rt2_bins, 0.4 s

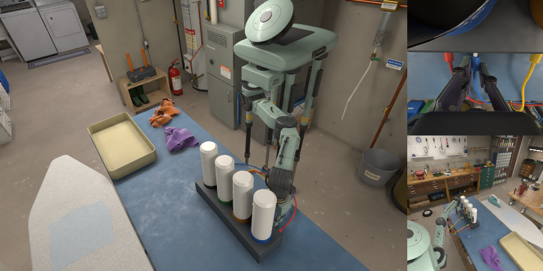R 651 530 40, -4 1 -100, -4 -100 0, 13. Base. Camera 1132 824 922, -42 -65 -64, -79 61 -9

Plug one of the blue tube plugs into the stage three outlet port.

0 137 128 127 128 128 128 255 128 128 128
